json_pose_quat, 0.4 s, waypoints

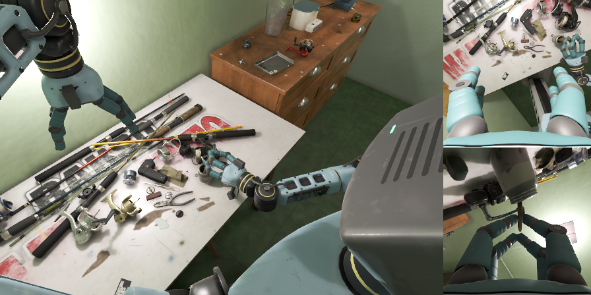R 500 32 99, 90 41 -14, -33 86 38, 2, tips 19 -5 130, 19 14 131, -19 6 131, -19 -6 131. L 443 289 386, 0 0 -100, 0 -100 0, 112, tips 19 66 131, 19 -66 131, -19 -66 131, -19 66 131. Camera 60 190 734, 58 -25 -78, -36 -93 3
{"right": {"position": [0.500, 0.032, 0.099], "rotation": [0.603, -0.011, 0.753, 0.262], "gripper": 0.002, "thumb": [0.019, -0.005, 0.130], "index": [0.019, 0.014, 0.131], "middle": [-0.019, 0.006, 0.131], "ring": [-0.019, -0.006, 0.131]}, "left": {"position": [0.443, 0.289, 0.386], "rotation": [0.001, 1.000, 0.000, -0.001], "gripper": 0.112, "thumb": [0.019, 0.066, 0.131], "index": [0.019, -0.066, 0.131], "middle": [-0.019, -0.066, 0.131], "ring": [-0.019, 0.066, 0.131]}}

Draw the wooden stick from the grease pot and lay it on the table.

{"right": {"position": [0.504, 0.024, 0.155], "rotation": [0.572, -0.017, 0.782, 0.248], "gripper": 0.000, "thumb": [0.019, 0.003, 0.127], "index": [0.019, 0.001, 0.125], "middle": [-0.019, -0.006, 0.124], "ring": [-0.019, 0.006, 0.124]}, "left": {"rotation": [0.000, 1.000, 0.000, -0.001]}}
